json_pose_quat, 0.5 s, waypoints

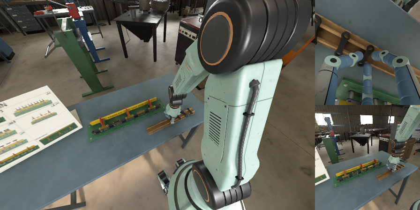R 317 -80 29, 1 0 -100, 1 100 0, 20, tips 0 -18 146, 16 9 147, -16 9 147. Base. Head -28 52. Camera 40 175 643, 54 -29 -79, -47 -88 0
{"arm": {"position": [0.317, -0.080, 0.029], "rotation": [0.003, 0.006, 1.000, -0.001], "gripper": 0.020, "thumb": [0.000, -0.018, 0.146], "index": [0.016, 0.009, 0.147], "middle": [-0.016, 0.009, 0.147]}, "base": [0.000, 0.000, 0.000], "head": [-0.489, 0.907]}

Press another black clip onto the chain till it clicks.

{"arm": {"position": [0.317, -0.080, 0.030], "gripper": 0.006, "thumb": [0.000, -0.010, 0.147], "index": [0.008, 0.005, 0.147], "middle": [-0.009, 0.005, 0.147]}}
